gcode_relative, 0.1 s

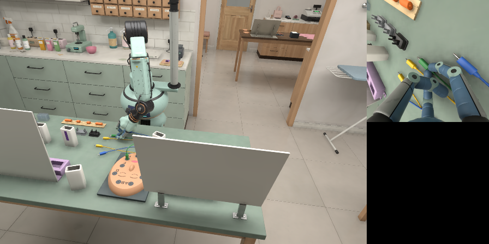R 373 -29 15, -1 -65 -76, 2 76 -65, 16, tips 0 28 102, 8 5 145, -9 5 145. Base. Camera 1332 417 755, -84 -8 -54, -12 99 4

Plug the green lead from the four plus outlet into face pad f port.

G91 G1 X0.0 Y0.0 Z0.0 A0.0 B0.0 C0.0 S0.0
M100 (index) 1.0 1.3 2.4
M100 (middle) -1.0 2.3 1.5
